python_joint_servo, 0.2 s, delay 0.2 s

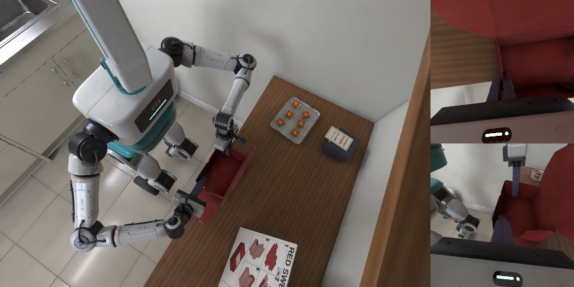R joints 30 53 -42 106 -68 63 -69, 390 -85 813, -7 86 -50, 100 8 0, 0. L joints 76 33 -85 117 -113 91 -98, 424 99 796, 21 0 -98, -1 -100 0, 6. Torso joints 277. Base. Camera 517 -281 1785, -16 36 -92, 87 50 4
right.servo_j([0.522, 0.918, -0.741, 1.853, -1.188, 1.107, -1.203])
right.gripper.move(0.000)
left.servo_j([1.330, 0.582, -1.485, 2.036, -1.977, 1.586, -1.718])
left.gripper.move(0.006)
torso.move(0.277)
base.move(0.000, 0.000, 0.000)

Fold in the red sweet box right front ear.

right.servo_j([0.508, 1.011, -0.645, 1.668, -1.029, 1.279, -1.409])
right.gripper.move(0.040)
left.servo_j([1.330, 0.581, -1.487, 2.035, -1.978, 1.586, -1.717])
left.gripper.move(0.007)
